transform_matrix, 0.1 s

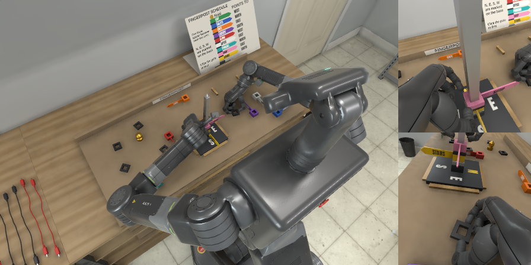R 425 -241 11, -42 13 -90, 29 96 0, 19, tips 18 21 106, 17 68 108, 6 43 74, -10 40 66, -21 39 59. L 402 -33 100, -2 -50 -87, -100 2 0, 21, tips 17 -22 107, 17 -70 108, 6 -45 63, -10 -43 56, -22 -41 51. Base. Camera -76 328 1004, 43 -31 -85, -57 -82 1
right matrix: -0.861 0.293 -0.415 0.425 0.264 0.956 0.127 -0.241 0.434 0.000 -0.901 0.011; gripper: 0.019; thumb: 0.018 0.021 0.106; index: 0.017 0.068 0.108; middle: 0.006 0.043 0.074; ring: -0.010 0.040 0.066; little: -0.021 0.039 0.059
left matrix: -0.020 -1.000 -0.015 0.402 -0.868 0.025 -0.496 -0.033 0.496 0.004 -0.868 0.100; gripper: 0.021; thumb: 0.017 -0.022 0.107; index: 0.017 -0.070 0.108; middle: 0.006 -0.045 0.063; ring: -0.010 -0.043 0.056; little: -0.022 -0.041 0.051
base: 0.000 0.000 0.000

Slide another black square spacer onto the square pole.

right matrix: -0.861 0.292 -0.416 0.424 0.262 0.956 0.130 -0.239 0.436 0.003 -0.900 0.010; gripper: 0.016; thumb: 0.017 0.026 0.105; index: 0.017 0.065 0.106; ring: -0.010 0.040 0.065; little: -0.021 0.039 0.058
left matrix: -0.036 -0.986 -0.165 0.403 -0.877 0.110 -0.468 0.016 0.479 0.128 -0.868 0.116; gripper: 0.026; thumb: 0.016 -0.018 0.107; index: 0.016 -0.074 0.108; middle: 0.006 -0.044 0.069; ring: -0.010 -0.042 0.060; little: -0.022 -0.040 0.054
